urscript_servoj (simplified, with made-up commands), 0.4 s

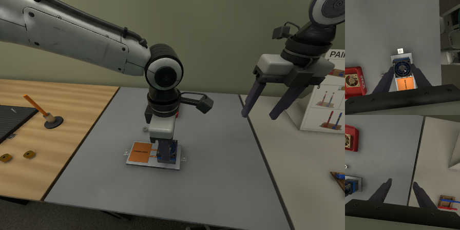R joints 107 61 -88 110 104 -103 61, 409 -291 148, 0 0 -100, -18 -98 0, 74. L joints 124 8 -116 105 120 -64 162, 364 -6 67, 0 0 -100, -98 19 0, 59. Torso joints 258. Base. Head -4 46. Camera 150 -6 429, 69 -5 -72, -7 -100 0
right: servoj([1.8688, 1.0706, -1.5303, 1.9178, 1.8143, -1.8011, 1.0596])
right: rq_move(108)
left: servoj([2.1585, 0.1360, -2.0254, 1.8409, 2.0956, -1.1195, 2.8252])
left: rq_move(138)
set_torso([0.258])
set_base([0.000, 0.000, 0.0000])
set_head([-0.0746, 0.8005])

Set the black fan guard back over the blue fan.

left: servoj([2.1515, 0.1320, -2.0315, 1.8418, 2.0874, -1.1124, 2.8298])
left: rq_move(108)
